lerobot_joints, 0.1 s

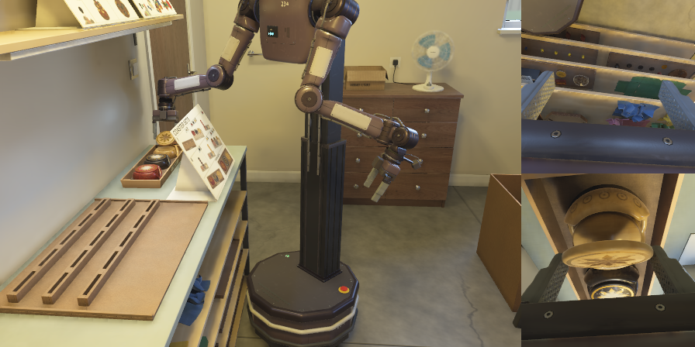R joints 25 10 70 62 50 -89 17, 342 -558 97, 25 26 -93, -72 69 0, 86. L joints 25 -7 137 94 -50 -103 -123, 86 411 70, 35 -29 -89, 64 77 0, 110. Torso joints 944. Base. Camera 1257 1259 696, -59 -72 -37, -77 64 -2
{"right_j1.pos": 24.8, "right_j2.pos": 10.1, "right_j3.pos": 70.0, "right_j4.pos": 62.4, "right_j5.pos": 49.7, "right_j6.pos": -89.2, "right_j7.pos": 16.8, "right_grip.pos": 79, "left_j1.pos": 25.3, "left_j2.pos": -6.6, "left_j3.pos": 136.9, "left_j4.pos": 94.2, "left_j5.pos": -49.7, "left_j6.pos": -103.3, "left_j7.pos": -123.4, "left_grip.pos": 100, "t1.pos": 943.9, "forward.pos": 0.0, "left.pos": 0.0, "turn_left.pos": 0.0}

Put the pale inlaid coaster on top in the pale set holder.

{"right_j1.pos": 26.8, "right_j2.pos": 9.0, "right_j3.pos": 72.1, "right_j4.pos": 60.0, "right_j5.pos": 48.2, "right_j6.pos": -84.9, "right_j7.pos": 17.1, "right_grip.pos": 70, "left_j1.pos": 25.3, "left_j2.pos": -6.6, "left_j3.pos": 136.9, "left_j4.pos": 94.2, "left_j5.pos": -49.7, "left_j6.pos": -103.3, "left_j7.pos": -123.3, "left_grip.pos": 100, "t1.pos": 943.9, "forward.pos": 0.0, "left.pos": 0.0, "turn_left.pos": 0.0}
